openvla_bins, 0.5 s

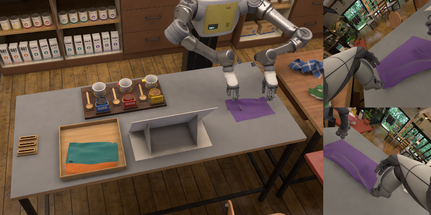R 412 -72 1905, -2 74 67, 26 65 -71, 53, tips 13 16 134, 25 86 135, 7 86 135, -11 43 72. L 617 -74 1913, -1 74 67, -20 -66 73, 53, tips 13 -16 134, 26 -86 135, 7 -85 135, -11 -43 71. Base. Camera 2231, 3 -67 -74

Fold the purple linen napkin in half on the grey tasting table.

129 125 110 150 126 132 132 128 128 128 128 128 128 128 128 128 128 128 128 128 125 111 151 126 131 132 128 128 128 128 128 128 128 128 128 128 128 128 128 128 128
